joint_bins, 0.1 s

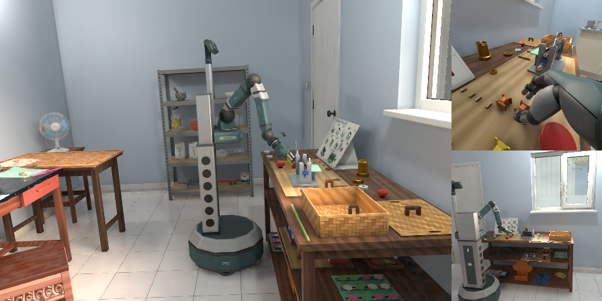R joints 45 42 127 -39 50, 461 -345 55, 58 8 -81, 13 -99 0, 40, tips 15 19 124, 24 74 125, 7 74 125. Torso joints 608. Base. Camera 108 -2320 543, -3 98 -20, 100 2 -5

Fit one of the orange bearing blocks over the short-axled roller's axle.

128 132 126 126 128 88 128 134 126 128 126 128 128 125 127 128 128 128 128
